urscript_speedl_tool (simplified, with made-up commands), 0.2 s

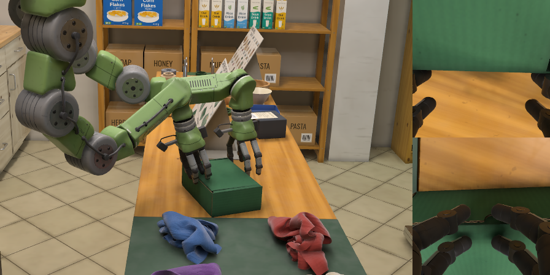R 1 666 1608, 26 96 10, -37 0 93, 20, tips 19 -18 147, 18 18 146, -18 18 146, -18 -18 147. L 139 683 1734, 11 99 2, -38 3 93, 100, tips 19 58 146, 18 -58 146, -18 -57 146, -18 57 146. Base. Camera 1592, 1 33 95, 100 -3 0

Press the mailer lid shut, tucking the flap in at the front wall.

right: speedl(in_tool([0.008, 0.001, 0.018, -0.01, 0.02, 0.00]), a=5)
right: rq_move(214)
right: set_thumb([0.000, 0.000, 0.000])
right: set_index([0.000, 0.000, 0.000])
right: set_middle([0.000, 0.000, 0.000])
right: set_ring([0.000, 0.000, 0.000])
left: speedl(in_tool([0.000, 0.000, 0.000, 0.00, 0.00, 0.00]), a=5)
left: rq_move(54)
left: set_thumb([0.000, 0.000, 0.000])
left: set_index([0.000, 0.000, 0.000])
left: set_middle([0.000, 0.000, 0.000])
left: set_ring([0.000, 0.000, 0.000])
set_base([0.000, 0.000, 0.00])
